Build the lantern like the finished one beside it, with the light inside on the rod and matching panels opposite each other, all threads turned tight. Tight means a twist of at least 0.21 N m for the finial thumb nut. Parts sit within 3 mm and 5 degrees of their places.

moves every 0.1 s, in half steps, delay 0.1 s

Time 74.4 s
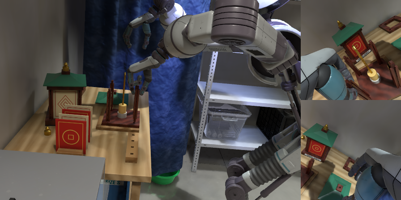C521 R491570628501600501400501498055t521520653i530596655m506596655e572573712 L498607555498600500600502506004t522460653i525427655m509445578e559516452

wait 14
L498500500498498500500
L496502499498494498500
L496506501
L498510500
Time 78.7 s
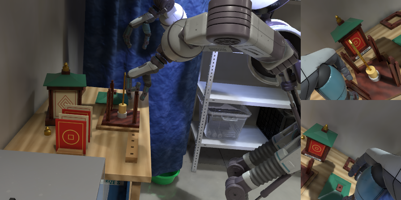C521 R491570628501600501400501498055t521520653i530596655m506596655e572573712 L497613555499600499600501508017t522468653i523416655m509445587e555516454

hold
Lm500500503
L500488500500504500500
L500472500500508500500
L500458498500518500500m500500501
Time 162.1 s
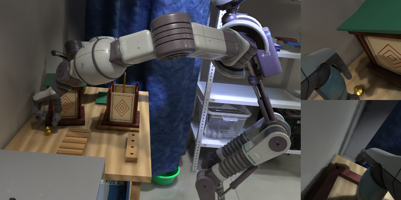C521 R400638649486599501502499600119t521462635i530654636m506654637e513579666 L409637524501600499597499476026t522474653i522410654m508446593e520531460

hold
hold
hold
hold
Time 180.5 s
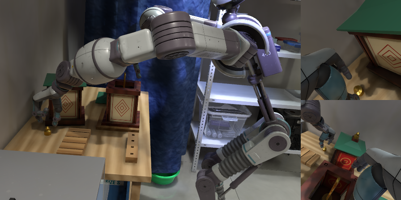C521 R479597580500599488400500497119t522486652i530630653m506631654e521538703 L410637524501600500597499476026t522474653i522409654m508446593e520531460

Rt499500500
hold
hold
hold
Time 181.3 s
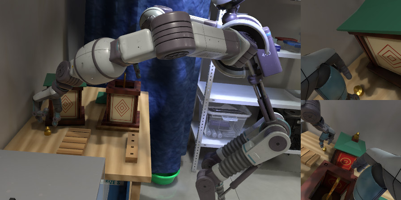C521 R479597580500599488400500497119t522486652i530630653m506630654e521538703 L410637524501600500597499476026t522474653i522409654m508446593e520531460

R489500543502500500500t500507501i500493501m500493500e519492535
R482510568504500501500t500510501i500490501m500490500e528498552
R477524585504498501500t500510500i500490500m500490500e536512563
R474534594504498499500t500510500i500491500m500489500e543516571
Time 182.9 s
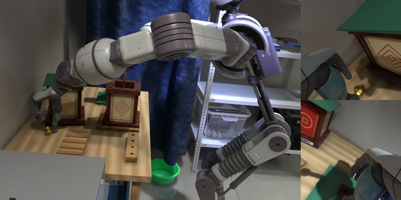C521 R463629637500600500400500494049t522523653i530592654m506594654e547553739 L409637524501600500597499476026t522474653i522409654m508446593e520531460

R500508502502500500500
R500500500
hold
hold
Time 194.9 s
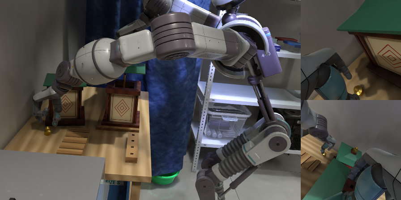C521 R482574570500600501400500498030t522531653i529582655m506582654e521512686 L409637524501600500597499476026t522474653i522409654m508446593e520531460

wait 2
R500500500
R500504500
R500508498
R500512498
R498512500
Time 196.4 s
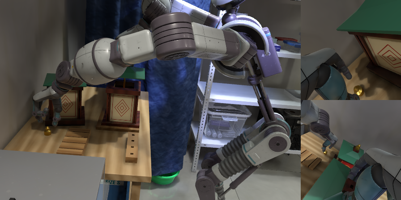C521 R481580570500600502400500497030t522531653i529582655m506582654e519516686 L409637524501600500597499476026t522474653i522409654m508446593e520531460

hold
hold
R500516500500502500500
R500536500500504500500e493516495
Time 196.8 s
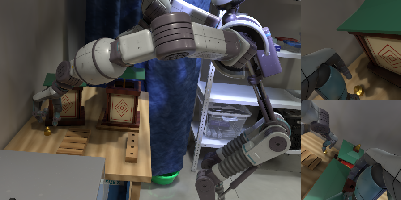C521 R481580570500600502400500497031t521531653i529582655m506582654e519516685 L410637524501600500597499476026t522474653i522409654m508446593e520531460

R500550500e493518493
R500548500
R500542500
R500528500
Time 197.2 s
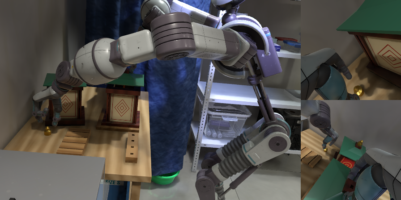C521 R481590570500600502400500498031t521531653i529582655m506582654e518521685 L410637524501600499597499476026t522474653i522409654m508446593e520531460

R500520500
R500516500
hold
R500504500
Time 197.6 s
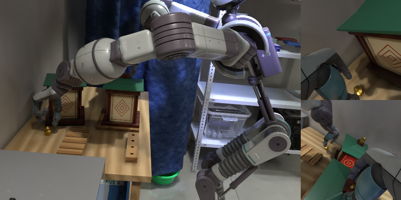C521 R481594570500600502400500498031t521531653i529582655m506582654e517523684 L410637524501600500597499476026t522474653i522409654m508446593e520531460

hold
hold
R500500500
hold
Rt502518496
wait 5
Ri500489497 L500504500
Rt501508498i500495499m500497499 L500522500
R500502500t500499500i499500500m500500501 L500544500
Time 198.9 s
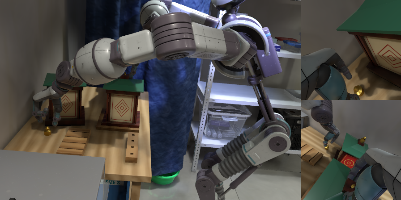C521 R481594570500600502400500498031t521531653i529582655m506582654e517523684 L410637524501600500597499476026t522474653i522409654m508446593e520532460

Ri500501500m500501500 L500552500
R500498500 L498544500t500499500i500501500
R503476504t500499500i500501500m500501499 L500526500t500495500i500504500
R504452511i500501500m500502500
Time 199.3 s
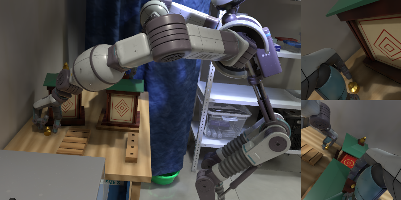C521 R481594570500600502400500498034t521529653i529583655m506584655e517522685 L409647524501600499597499476025t522473653i522410654m508446593e517534463

R513438540t500495500i500506500m500506500e524466542 Lt500496500i500504500
R519446572t500493500i500509500m500509500e536468575 Lt499496500i500504500
R516468601i500509500m500508500e544486598 Li500504500
R504492613e548504607 Lt499496500i500504500
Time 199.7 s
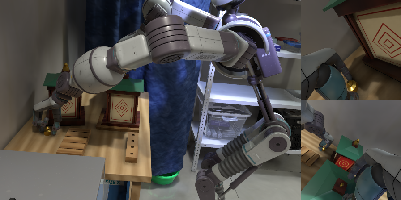C521 R484583582499600501400499498049t521523653i529592655m506592654e524517698 L410647523501600500597499476016t521467653i523416655m508446593e517534463

R486506616500500498500i501502500e552514609 L498502502t500496500i500504500
R473506612e555516602 Lt500496500i500504500
R465508610e556520596 Lt500496500i500504500
R461506609e556522587 L500496498t500499500i500501500
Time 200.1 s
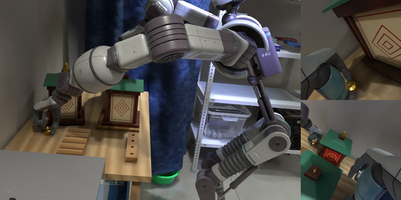C521 R481584603500600501400500498052t521522653i530594655m506594654e534521719 L409647524501600500597499476012t521464653i523419655m508446593e516534463

R456508605500500500500e555522578 L500476500t501496499i501504499m500500498
R459514599 L502452500500502500500t501492498i501508498m500501496
R471516574 L504416501500508502500i501509498
R482520548 L513398502500514500500t501491498i501510498m500500496e543484468
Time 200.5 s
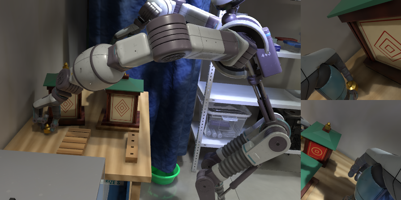C521 R472586624500600501400500498052t521522653i530594655m506594654e544526733 L409640524500600500597500475010t521463653i523420655m508446590e520531460

R491512520 L530390507500520500500m500500496
L551400513500522498500m500500496
L575416519500522498500t501490498m500500496
R502500500 L590432525500522498500
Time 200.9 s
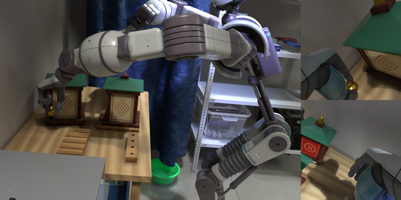C521 R471588628500600501400500498052t521522653i530594655m506594654e546527734 L417620525500600499592500462009t521463653i523421655m509446586e532532451

L599444533502522498500m500500496
L599446543502522498500
L595448552500522498500m500500497
L590450559500522498500m500499497
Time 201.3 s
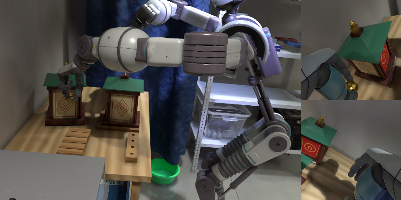C521 R471588628500600501400500498052t521522653i530594655m506594654e546527734 L437608533499600499586500448009t521463653i523420655m509446581e544541443

L587450566500522498500
L586450570502522498500
L584448572502522498500
L582450573500522498500
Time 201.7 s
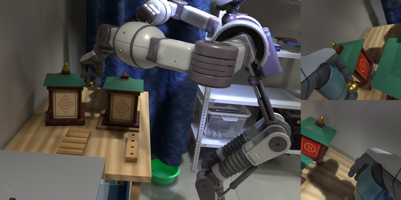C521 R471588628500600501400500498052t521522653i530594655m506594654e546527734 L454598546499600499577500436010t521463653i523420655m509445579e547543441

L582450575500522498500
L582450573500522498500e487472508
L582452573502522498500
L577460567502520498500
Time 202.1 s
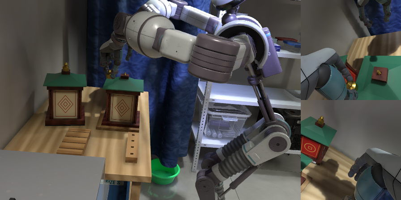C521 R471588628500600501400500498052t521522653i530594655m506594654e546527734 L471587560499600499566500425010t521463653i523420655m509445579e545537443

L560478552502514498500
L541496535
L520504519
L505502507
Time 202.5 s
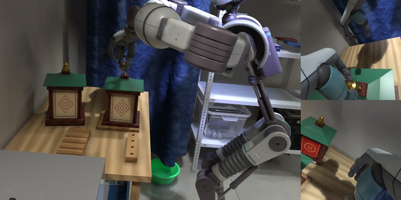C521 R471588628500600501400500498052t521522653i530594655m506594654e546527734 L482584570499600499560500420010t521463653i523420655m509445579e543533444

hold
hold
hold
L500498500500502500500
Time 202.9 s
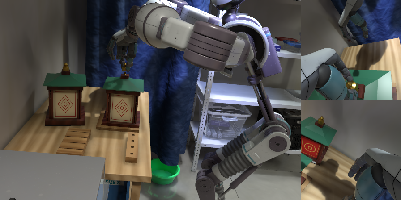C521 R471588628500600501400500498052t521522653i530594655m506594654e546527734 L482584570500600499560500420010t521463653i523420655m509445579e543532444

hold
L500500500
hold
hold
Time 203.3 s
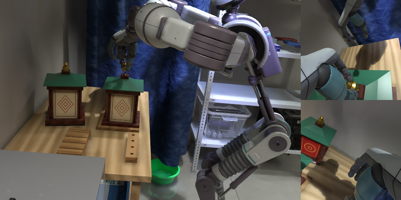C521 R471588628500600501400500498052t521522653i530594655m506594654e546527734 L482584570500600499559500419010t521463653i523420655m509445579e543532444

hold
hold
hold
hold
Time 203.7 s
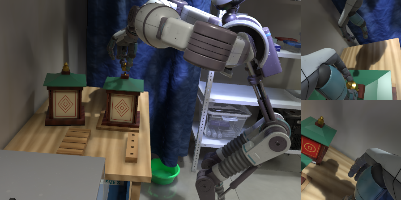C521 R471588628500600501400500498052t521522653i530594655m506594654e546527734 L482584570500600499559500419010t521463653i523420655m509445579e543533444

hold
hold
hold
hold
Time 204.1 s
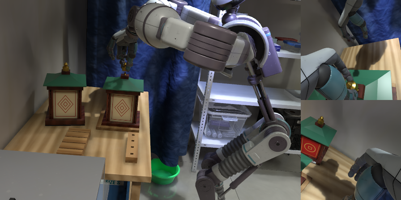C521 R471588628500600501400500498052t521522653i530594655m506594654e546527734 L482584570500600499559500419010t521463653i523420655m509445579e543533444

hold
hold
hold
hold
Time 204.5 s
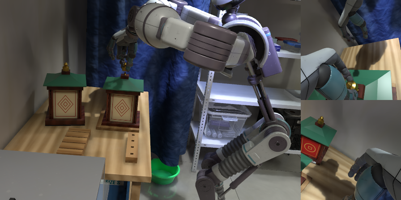C521 R471588628500600501400500498052t521522653i530594655m506594654e546527734 L482584570500600499559500419010t521463653i523420655m509445579e543533444

hold
hold
hold
hold
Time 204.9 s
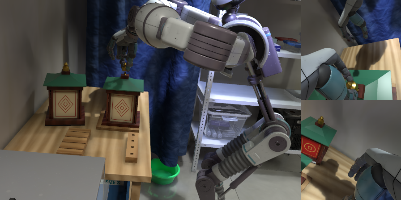C521 R471588628500600501400500498052t521522653i530594655m506594654e546527734 L482584570500600499559500419010t521463653i523420655m509445579e543533444

hold
hold
hold
hold
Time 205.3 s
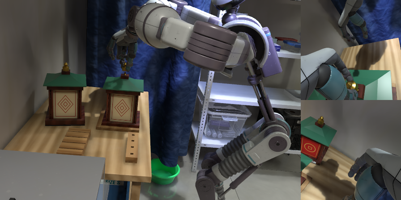C521 R471588628500600501400500498052t521522653i530594655m506594654e546527734 L482584570500600499559500419010t521463653i523420655m509445579e543533444

hold
hold
hold
hold
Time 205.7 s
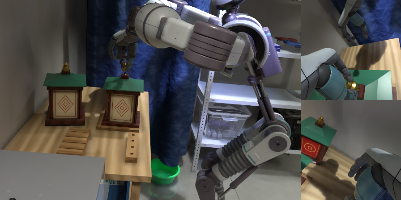C521 R471588628500600501400500498052t521522653i530594655m506594654e546527734 L482584570500600499559500419010t521463653i523420655m509445579e543533444

hold
hold
hold
hold
